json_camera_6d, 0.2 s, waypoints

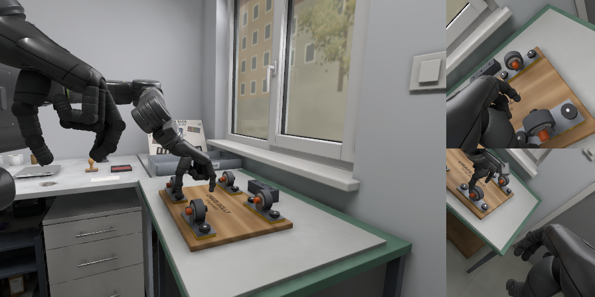R -181 4 284, -2 99 15, 82 -7 57, 37, tips 15 21 124, 24 72 125, 6 73 125, -10 40 66, -22 39 59. L -71 108 623, -1 99 16, -90 6 -43, 49, tips 15 -3 124, 15 -90 126, 6 -44 72, -10 -40 63, -22 -40 56. Base. Camera 335, 2 -99 -15
{"right": {"position": [-0.181, 0.004, 0.284], "rotation": [-0.578, -0.138, 0.804, 0.816, -0.073, 0.574], "gripper": 0.037, "thumb": [0.015, 0.021, 0.124], "index": [0.024, 0.072, 0.125], "middle": [0.006, 0.073, 0.125], "ring": [-0.010, 0.040, 0.066], "little": [-0.022, 0.039, 0.059]}, "left": {"position": [-0.071, 0.108, 0.623], "rotation": [0.437, 0.148, -0.887, -0.899, 0.058, -0.433], "gripper": 0.049, "thumb": [0.015, -0.003, 0.124], "index": [0.015, -0.090, 0.126], "middle": [0.006, -0.044, 0.072], "ring": [-0.010, -0.040, 0.063], "little": [-0.022, -0.040, 0.056]}, "base": [0.000, 0.000, 0.000]}

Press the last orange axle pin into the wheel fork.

{"right": {"position": [-0.181, 0.004, 0.284], "rotation": [-0.578, -0.138, 0.804, 0.816, -0.074, 0.574], "gripper": 0.037, "thumb": [0.014, 0.021, 0.124], "index": [0.024, 0.072, 0.126], "middle": [0.006, 0.072, 0.125], "ring": [-0.010, 0.040, 0.066], "little": [-0.021, 0.039, 0.059]}, "left": {"position": [-0.071, 0.070, 0.617], "rotation": [0.437, 0.150, -0.887, -0.899, 0.056, -0.433], "gripper": 0.049, "thumb": [0.015, -0.003, 0.124], "index": [0.015, -0.090, 0.126], "middle": [0.006, -0.043, 0.074], "ring": [-0.010, -0.040, 0.065], "little": [-0.022, -0.040, 0.058]}, "base": [0.000, 0.000, 0.000]}
